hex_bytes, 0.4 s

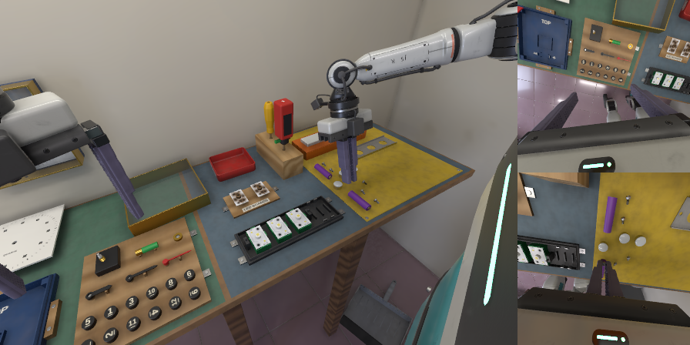R 205 418 481, 13 95 -28, 90 1 44, 8. L -243 231 177, 0 100 0, 67 0 75, 128. Base. Camera 474, -5 62 78, 100 9 0

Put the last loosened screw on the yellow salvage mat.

83A9777FC8007AF804FFF800800800800800800000800800800
